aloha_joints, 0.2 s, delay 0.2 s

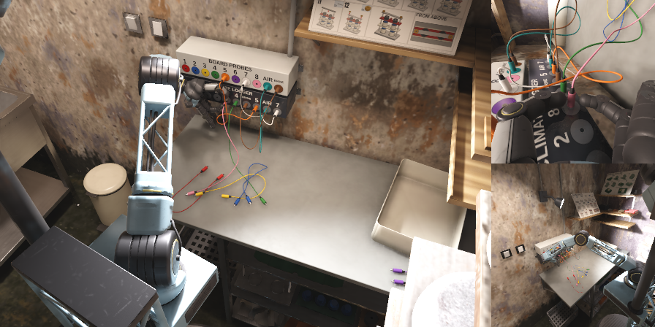R joints -31 59 14 70 -73 92 -42, 820 287 239, 38 -83 -40, -9 40 -91, 21, tips 0 -23 158, 30 121 160, 0 21 160, -30 126 156. Torso joints 596. Base. Camera -249 -486 1239, 59 37 -72, 52 -85 -2
[-0.537, 1.027, 0.239, 1.228, -1.269, 1.604, -0.741, 0.14, 0.000, -0.023, 0.158, 0.030, 0.121, 0.160, 0.000, 0.021, 0.160, -0.030, 0.126, 0.156, 0.596, 0.000, 0.000, 0.000]

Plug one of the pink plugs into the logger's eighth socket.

[-0.539, 0.985, 0.232, 1.330, -1.309, 1.547, -0.671, 0.14, 0.000, -0.023, 0.158, 0.030, 0.126, 0.156, 0.000, 0.021, 0.160, -0.030, 0.126, 0.156, 0.596, 0.000, 0.000, 0.000]
